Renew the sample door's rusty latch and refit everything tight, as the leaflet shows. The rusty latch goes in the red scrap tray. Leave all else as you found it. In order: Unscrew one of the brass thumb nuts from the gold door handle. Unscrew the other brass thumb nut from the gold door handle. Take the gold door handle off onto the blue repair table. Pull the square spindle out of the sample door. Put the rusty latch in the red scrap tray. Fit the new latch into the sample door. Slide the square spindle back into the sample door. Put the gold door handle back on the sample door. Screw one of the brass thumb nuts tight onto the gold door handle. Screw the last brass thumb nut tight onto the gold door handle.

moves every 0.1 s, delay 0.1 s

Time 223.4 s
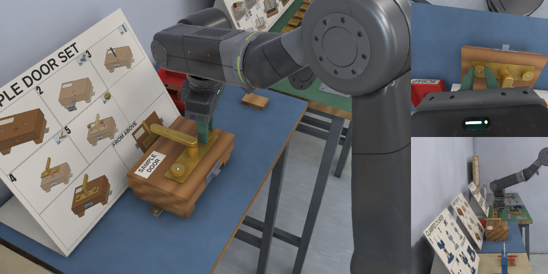C542 R505655417500600500452500412025e545555345

R501499499500555500500
R501499499500555500500
R501499499500554500500
R501499499500554500500
R501499499500555500500
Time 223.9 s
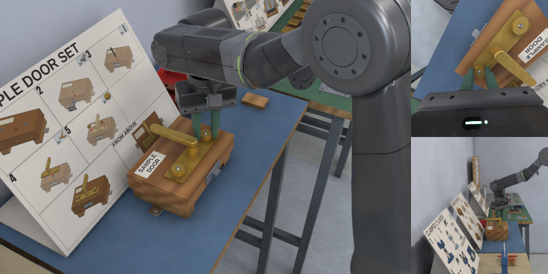C542 R505655417500600500400500493025e545555345

R501499499500555500500
R501499499500554500500
R501499499500553500500
R501499499500547500500
R501499499500540500500
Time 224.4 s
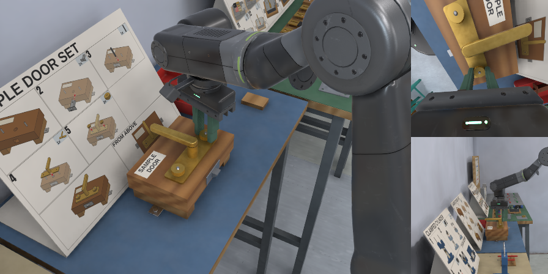C542 R505655417500600500437500578024e545555345

R501499499500536500500
R501499499500536500500
R501499499500537500500
R501499499500537500500
R501499499500536500500
